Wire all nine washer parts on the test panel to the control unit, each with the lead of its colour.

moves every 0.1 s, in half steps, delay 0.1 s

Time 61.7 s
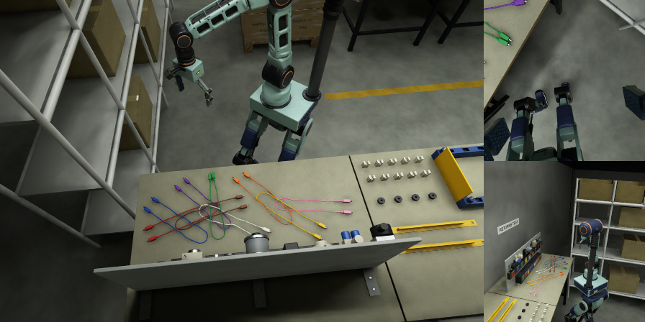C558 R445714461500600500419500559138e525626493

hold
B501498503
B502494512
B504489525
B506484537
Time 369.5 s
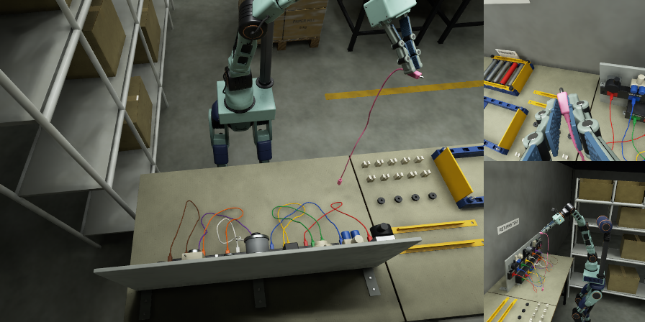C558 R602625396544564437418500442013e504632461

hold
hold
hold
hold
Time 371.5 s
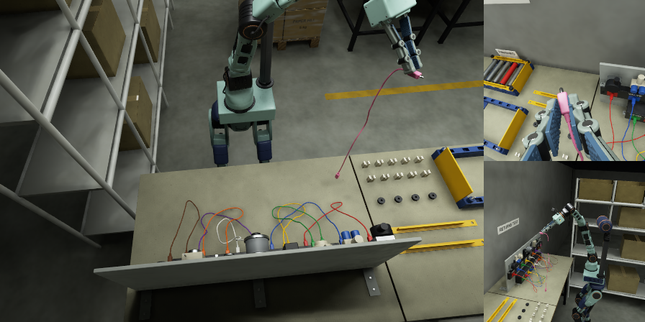C558 R602625396544565437418500442013e504632461

hold
hold
hold
hold
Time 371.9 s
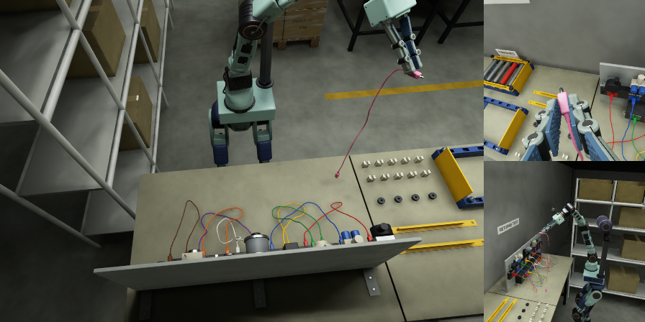C558 R602625396544565437418500442013e504632461

hold
hold
hold
hold
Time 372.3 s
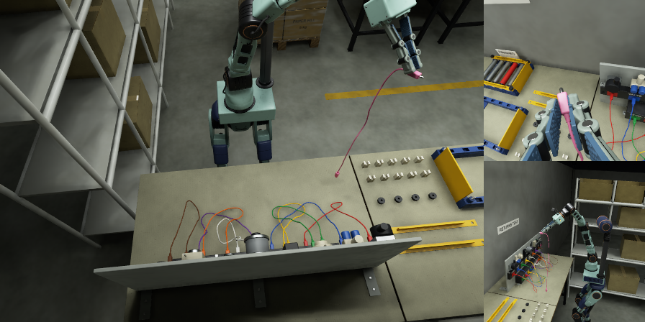C558 R602625396544565437418500442013e504632461

hold
hold
hold
hold
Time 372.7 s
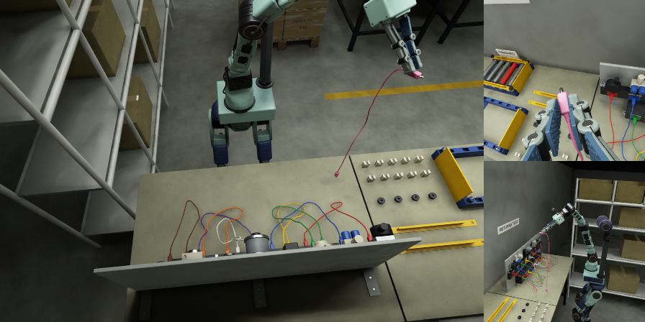C558 R602625396544565437418500442013e504632461

hold
hold
hold
Re499494517
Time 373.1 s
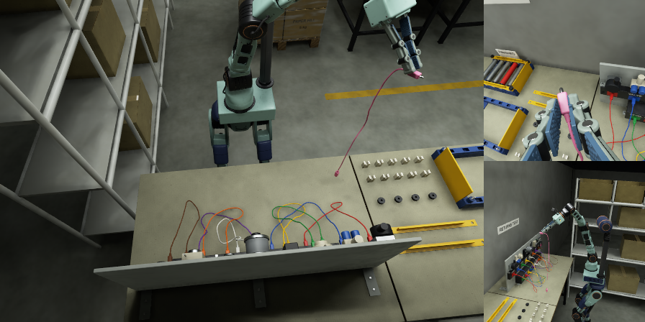C558 R602625396544565437418500442013e504632461

Re500492529
Re502492528
hold
R500500500e503496522
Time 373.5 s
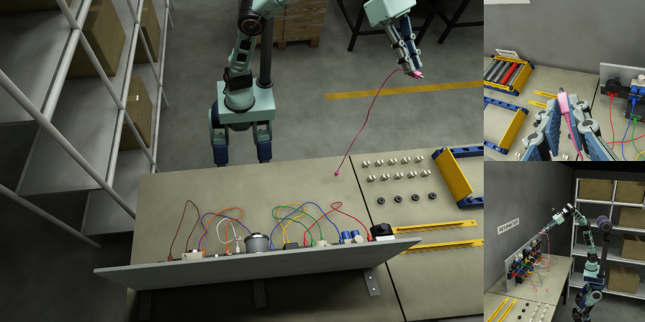C558 R602625396544564437418500442013e504631465

Re505496526
hold
R494500499e499496520
R474504486
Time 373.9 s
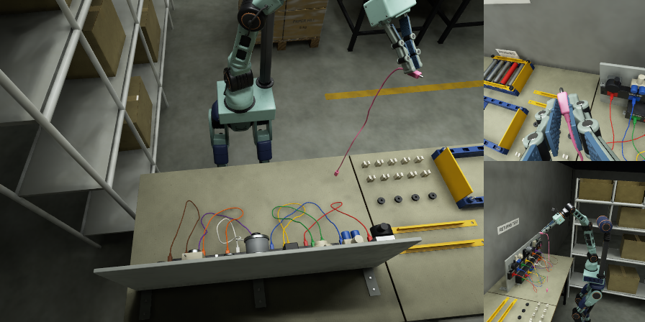C558 R602625396544564437418500442013e505630469

R448506479502504499500
R416514464504516502500
R399520457509526506500
R394528456512534507500
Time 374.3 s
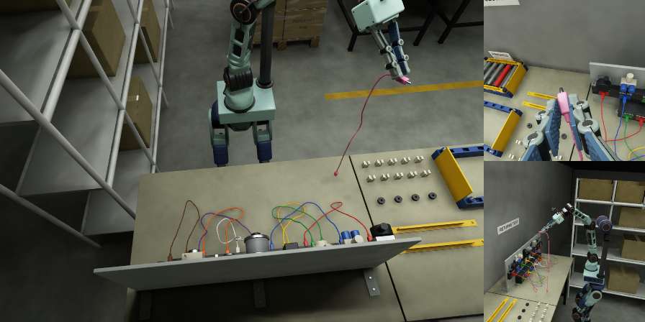C558 R591626391541565436415500447013e500628476

R395540457513538506500
R399558467514540507500
R406574474516542506500
R409584479515544504500
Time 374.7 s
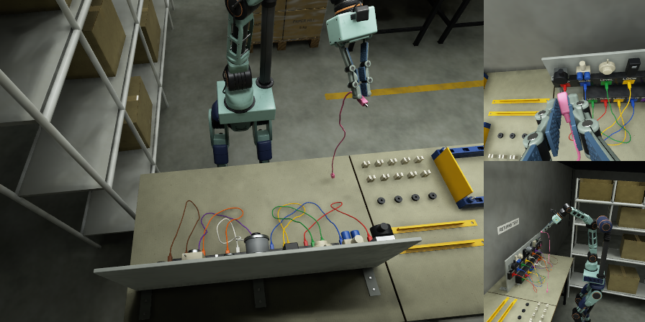C558 R568635382520573435404501471013e497627480

R412586479517542503500
R413586481516540502500
R415586480514538500500
R415584480514534500500
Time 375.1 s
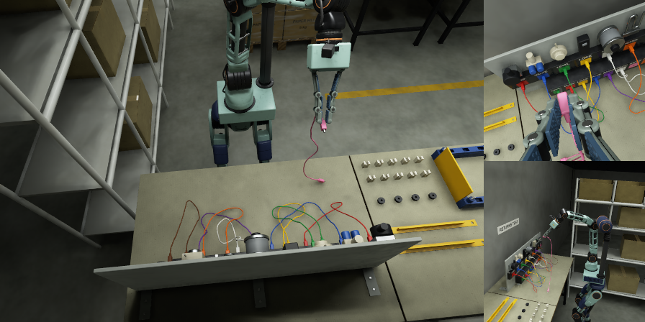C558 R548654378499580441400501503013e495626483

R416584482513532498500
R415586480511528498500
R416586482507522500500
R415584480504516499500
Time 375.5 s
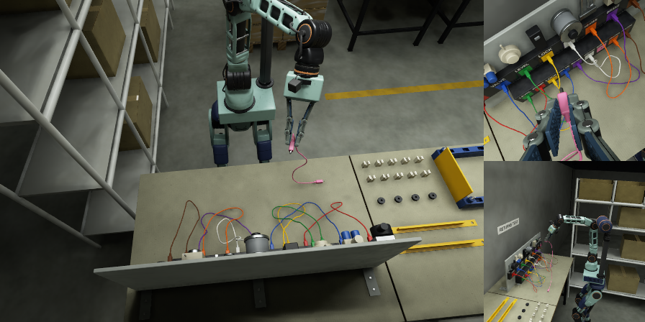C558 R529673373486586450404500528013e494626483

R415584480503510498500
R415584480
R415584480498498501500
R416584482497494502500
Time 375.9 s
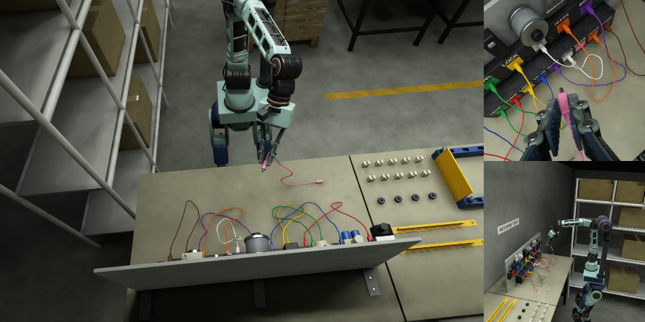C558 R510693369483587454407501536013e492626484

R415584480497490502500
R418584478494484502500
R417586476492480503500
R418584478492480503500
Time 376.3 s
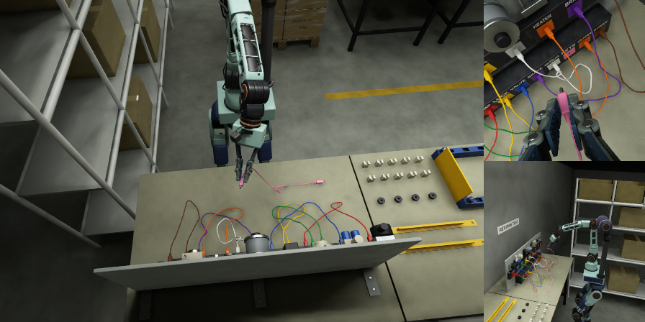C558 R491712365486586451404500528013e490626483

R420588474491478501500
R426590468489476502500
R430592463489476502500e440520432
R446586452491478501500e414530425
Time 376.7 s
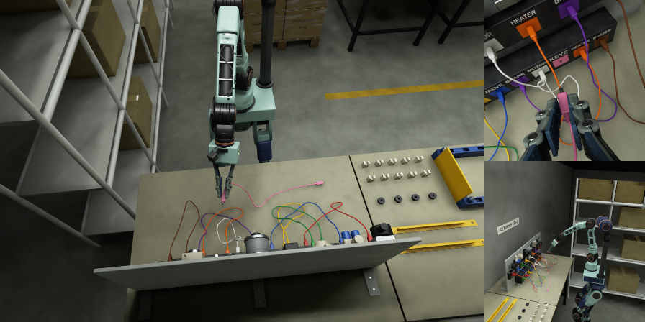C558 R474731359494582443401501512013e485628473

R463582438491478501500e400542418
R483572417490480499500e411552413
R500556406492482498500e432558413
R508538418496490501500e467548428
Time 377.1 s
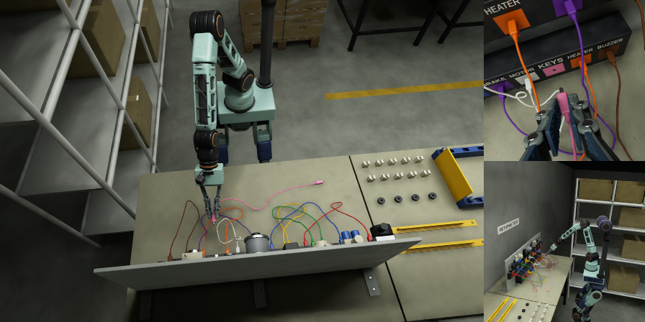C558 R465750346503579438400500496013e466637455

R509522438e493532447
R508508466e503516472
Re503504491
hold
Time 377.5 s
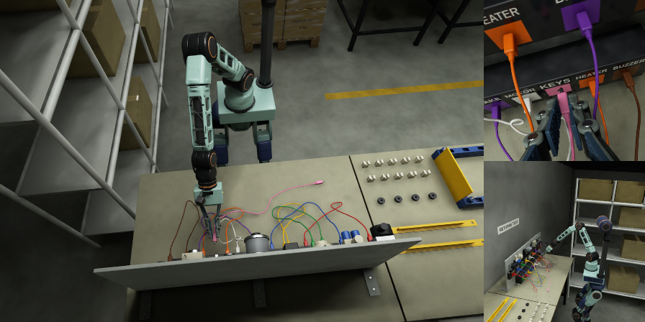C558 R465756332505578437400500492013e462644443

hold
hold
R503502498
R509514492
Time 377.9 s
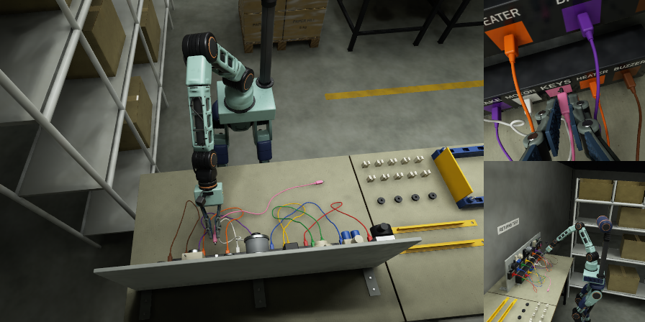C558 R466756332505577437400500492013e462644443

R515528483
R514534481
R513536487
R507538493
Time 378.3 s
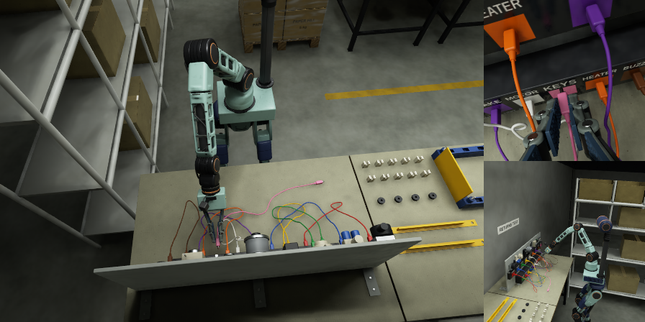C558 R468761329505577437400500491013e464647439

R502542496
R501544497
R502540496
R501528494
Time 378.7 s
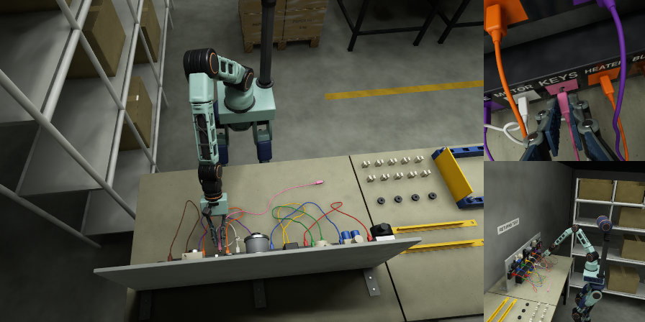C558 R469770328505577437400500491013e463652433

R502512492
R501506487
R502506484
R503504479
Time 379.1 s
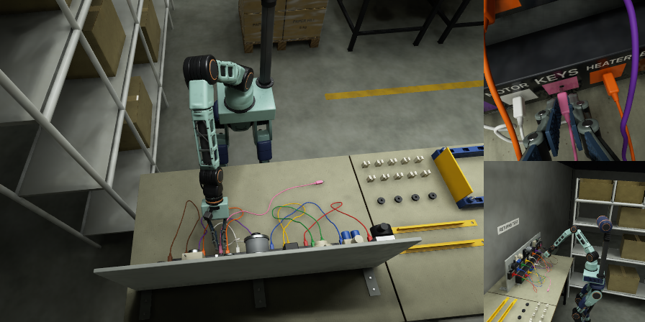C558 R469774326505577437400500491013e463655430

R504500473
R504500463
R504500456
R504500463
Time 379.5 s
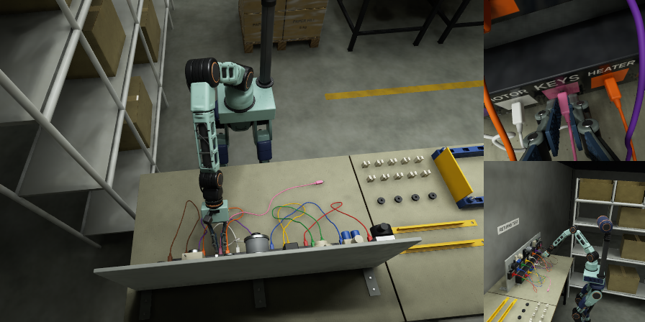C558 R470774323505579438400500491013e464657428

hold
hold
hold
R503498486
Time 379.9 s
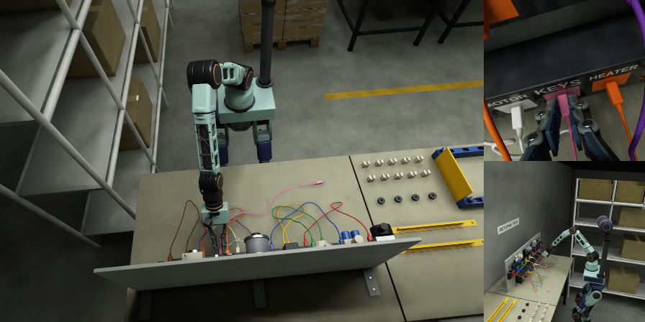C558 R470774323505580440400500491013e465657427

R501498502
R501498504
hold
hold
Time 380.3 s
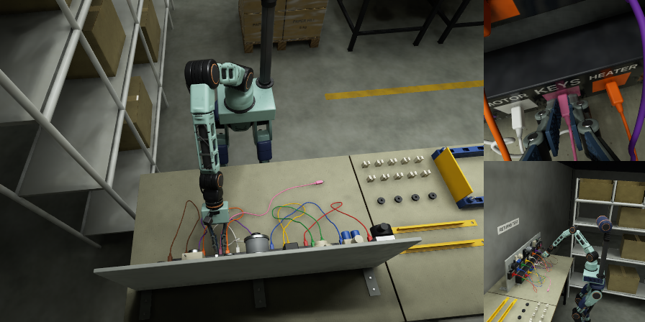C558 R470774323505577437400500491013e464656428

R502498503499500498521
hold
hold
hold
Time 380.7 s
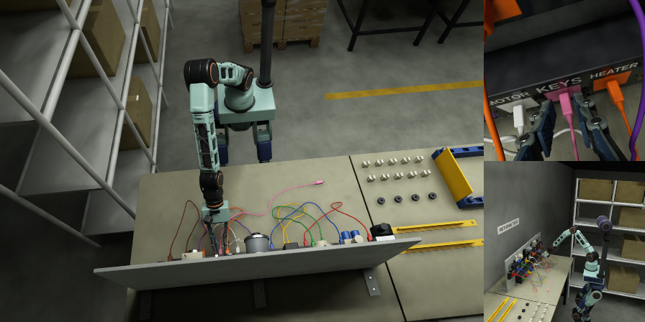C558 R470774323506577437400501491033e463656428

hold
hold
R498490508
R497470524
R496444544
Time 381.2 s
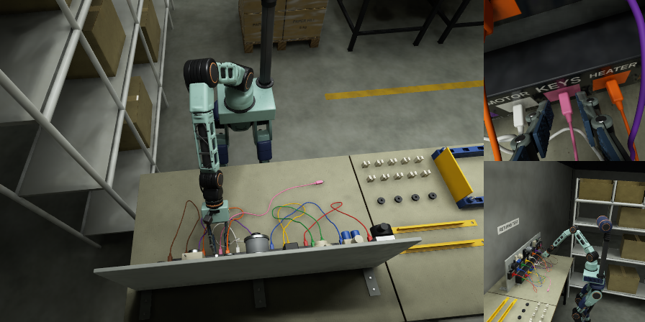C558 R470773324506577437400501491034e463656429

R496424563
R494414574503500501500
R496412577506502501500
R508422574510504501500
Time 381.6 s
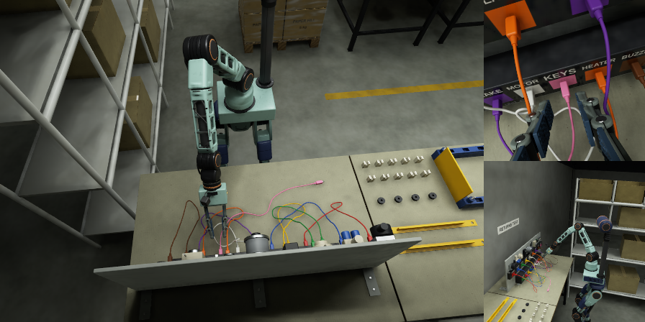C558 R468758337505577437400500492034e463643444

R525440570514506500500e571452570
R548462564514508500500e582464554
R575482558514508500500e577476540
R590500553517506501500
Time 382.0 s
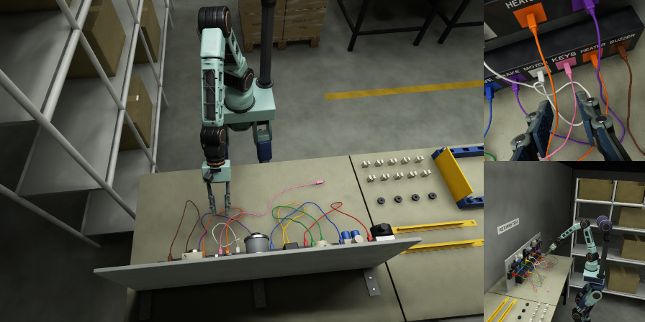C558 R474744352502582443400500496034e477632461

R601510551519502499500
R609514552517496501500
R611516551513486501500
R610516549510474501500
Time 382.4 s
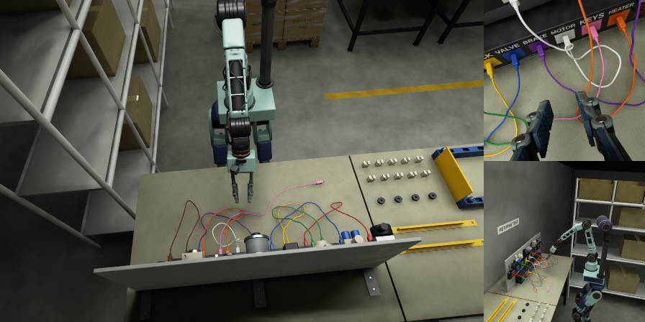C558 R495745364501588453400500497034e489630466

R611518551507462500500
R610516549502452499500
R606514547498442497500
R598512546495438496500
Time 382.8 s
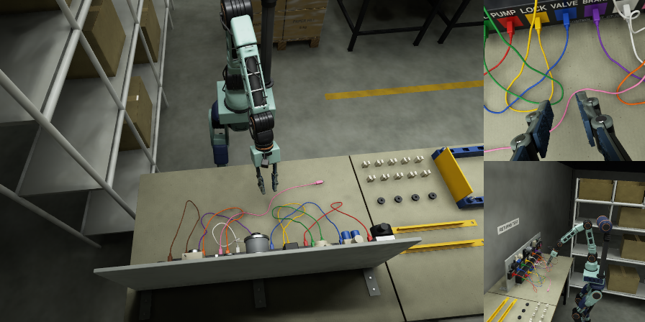C558 R520749375512590459404500471034e492629468

R589512539492436496500
R584514536493436493500
R580512533493436490500e440518449
R577512533494434487500e425528434
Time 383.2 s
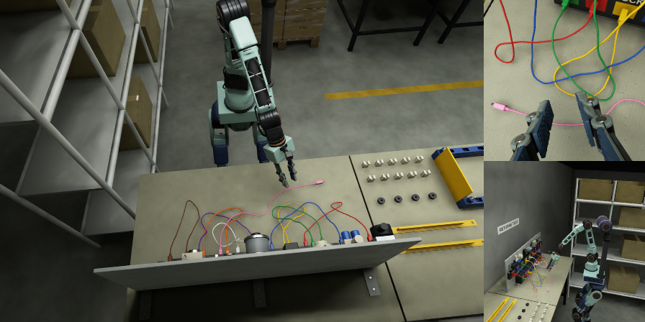C558 R540752384532588466428499430034e488630465

R576514531493434486500
R577520533494434484500
R575528534496436483500
R568542529497440485500
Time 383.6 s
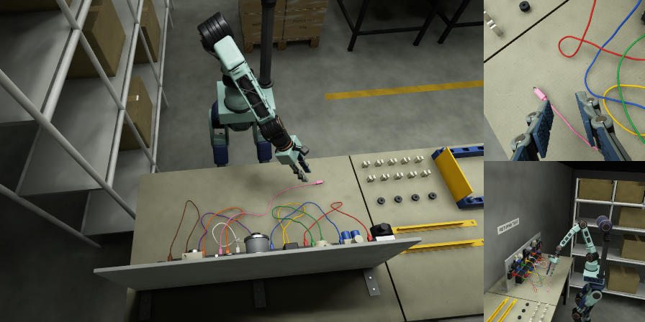C558 R557756392553583484470500405034e474638449

R552554523498446487500
R532562515501460490500
R514562507500474493500
R504548502499486496500
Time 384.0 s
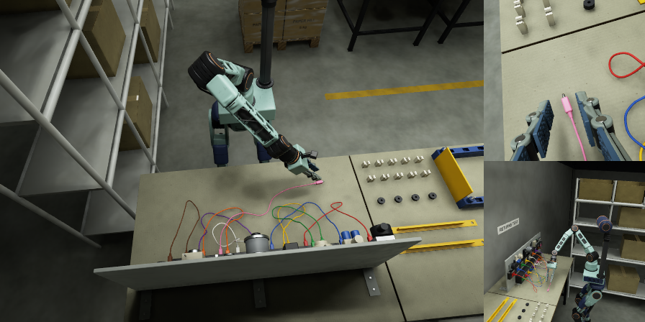C558 R569767398563578506510500400034e467656427

R500522500
hold
hold
hold
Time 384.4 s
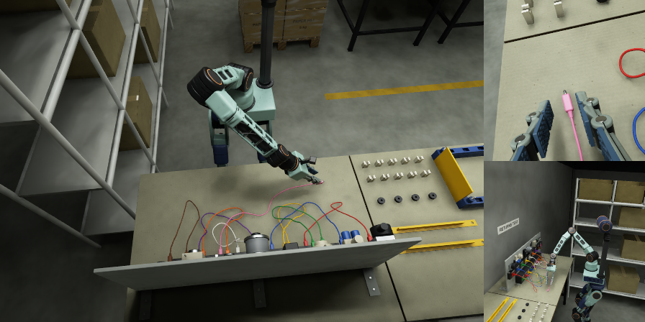C558 R569773398564576510516500401034e465663422

R508516502501498502500
R518532502
R520540501500496500500
R513538501500496500500
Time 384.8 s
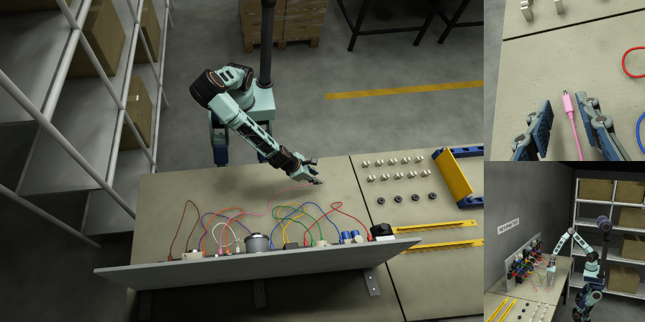C558 R571777398563577511517500401034e468665420

R506536501500498500500
R503530501
R500518500
hold
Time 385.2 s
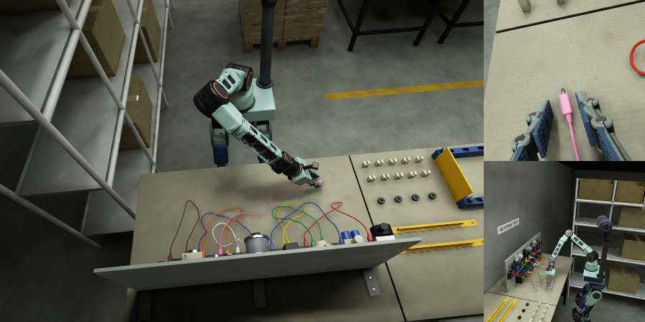C558 R573784399563577513519501402034e470671415

R500500500
R500500500500500500466
hold
hold
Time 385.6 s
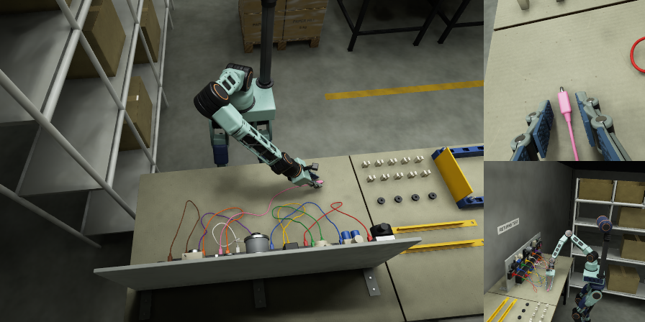C558 R573785399563577513519500402032e470672415

hold
hold
hold
hold
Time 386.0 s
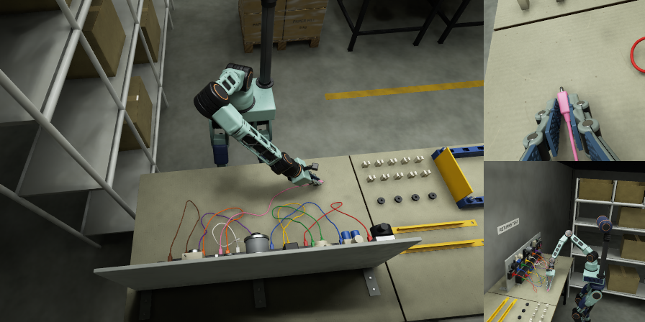C558 R573785399563577513519500402013e470672415

hold
hold
hold
R491476497
R479448494498504501500
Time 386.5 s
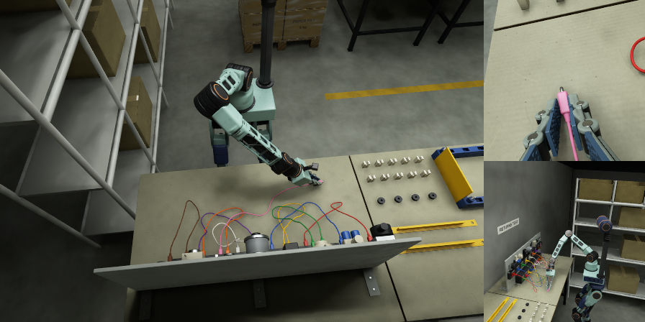C558 R573785399563577513519501402013e470672415

R460424491498522508500
R445412486500540514500
R426418482502550521500
R411428478503554522500
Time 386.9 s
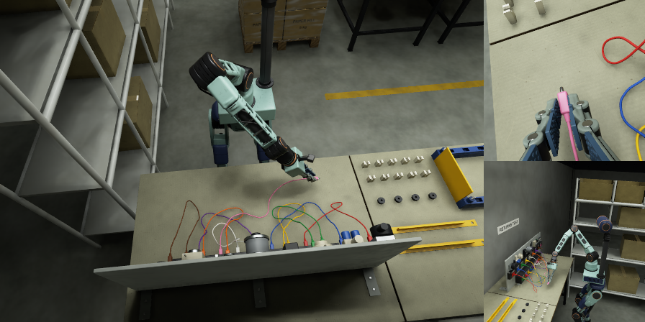C558 R563768396558581499498500400013e468654429

R399440474506556523500
R391448474508556523500
R390452472511554524500
R389450471513554523500
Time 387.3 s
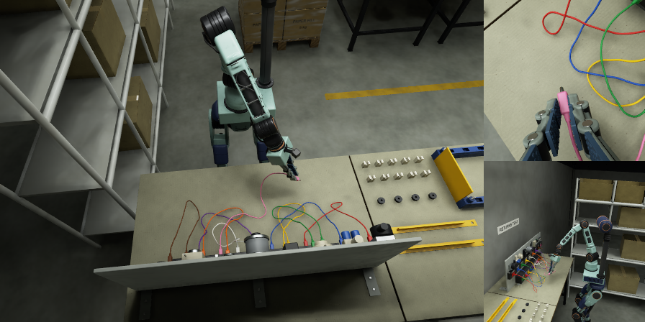C558 R540755390539590482457500410013e477634456

R389450473514552522500
R390454475515548519500
R386458473514544514500
R383464472513542513500
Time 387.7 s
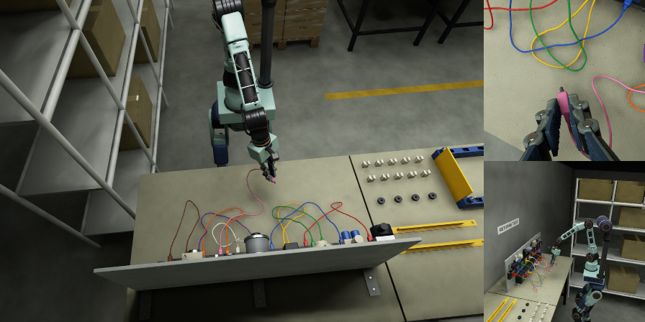C558 R516744385518596481426500432013e485629469

R382470471511538509500
R382474471509534506500
R382480471505530504500
R382486471501526502500
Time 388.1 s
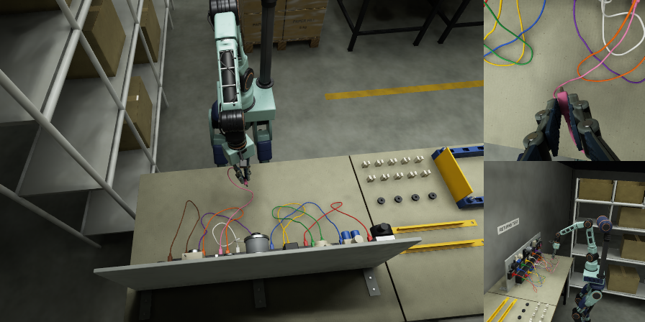C558 R490737378509598484411501455013e482629469

R382492471496524501500
R382498471492520498500
R382500471488518496500
R381502469485516496500
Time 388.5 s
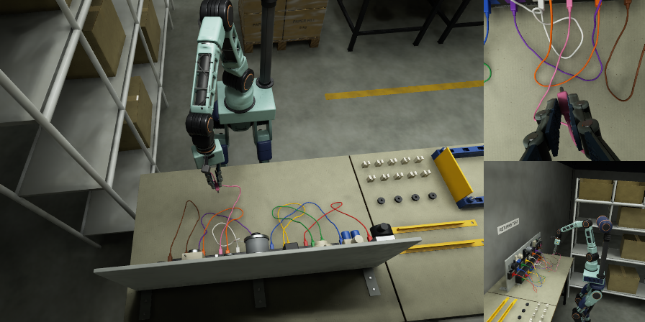C558 R464736372507598480404501471013e476631465

R382502468482514498500
R382502468479512497500
R383502465476512497500
R385504461474510498500
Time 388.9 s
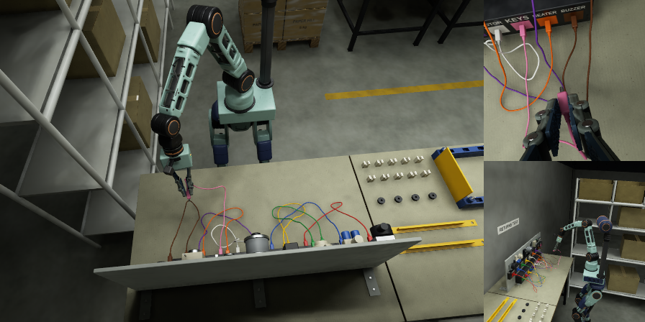C558 R438736365508594466402501481013e466634463

R392508449474508498500
R400512437474508498500
R415520420476508499500e423550472
R435524406477506498500
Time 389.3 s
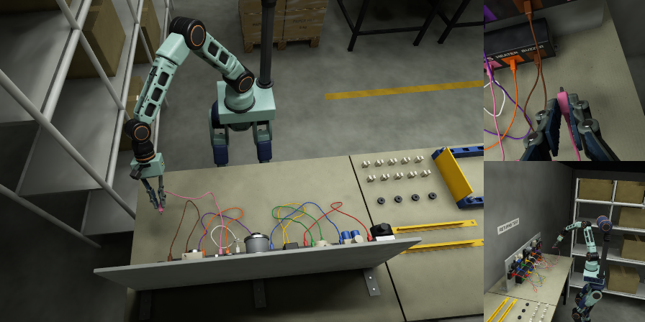C558 R414739353507586449401501487013e452641459

R456524395477506498500
R473520391480506499500
R491510407
R505502432
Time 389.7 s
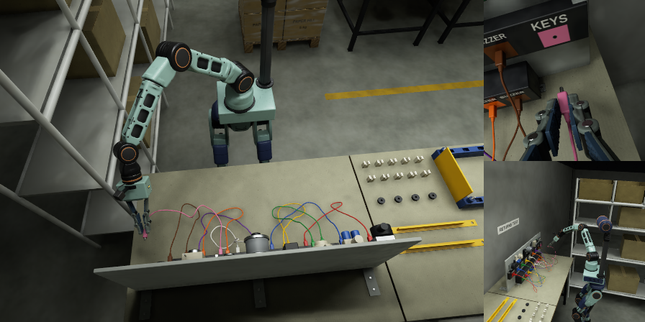C558 R405744331506578437400501491013e439655449

R509498463
hold
R502498499
hold
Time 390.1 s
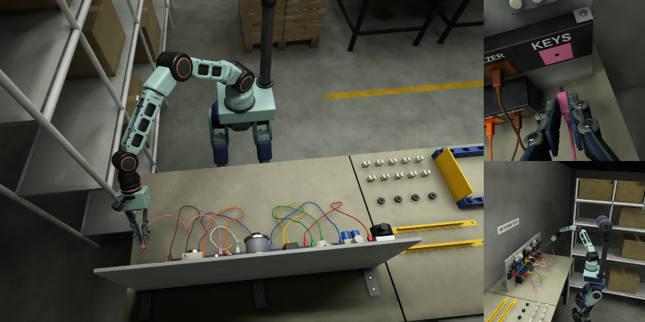C558 R405744324506577437400500491013e439659442

hold
hold
hold
R499496481
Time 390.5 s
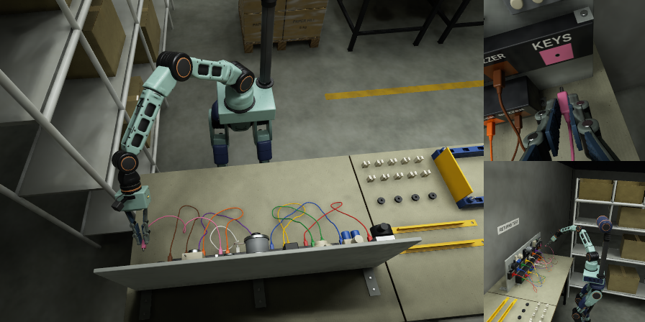C558 R405744324506577437400500491013e439659442

R499494462
R499496455
R500498457
R502500463
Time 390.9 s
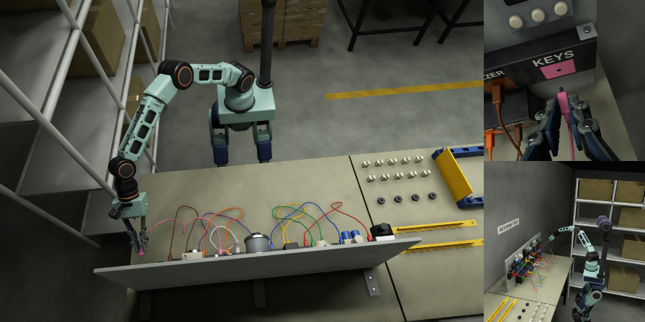C558 R405743317506578437400500491013e439664437

R502504467
R502506474
R503506479
R501502480
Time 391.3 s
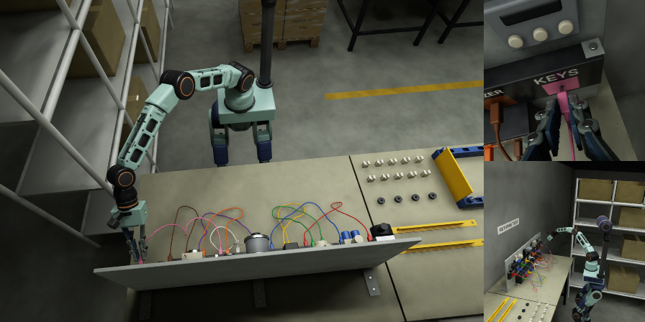C558 R405743310506577437400500491013e440669431

R504502473498500501500
R504502463
R505502461
R504502463
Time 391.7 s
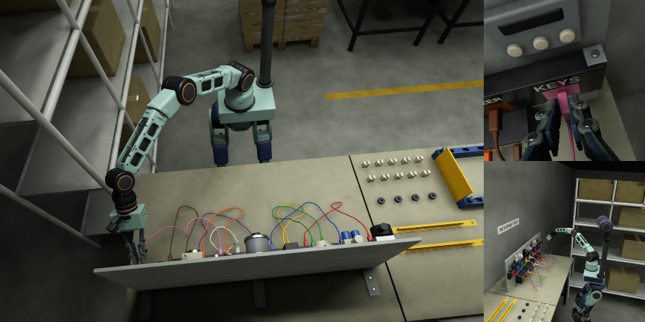C558 R406743308506579439400500491013e441673427

hold
hold
R503502486
R501502502
